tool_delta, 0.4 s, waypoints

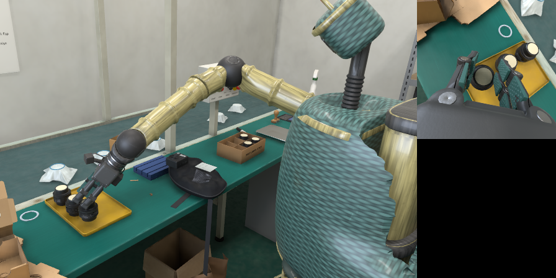R -358 593 939, -64 77 -5, -8 0 100, 42. Base. Camera 1462, 2 38 93, 100 -4 0

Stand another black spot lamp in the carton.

R520529431497500503490 B500500500
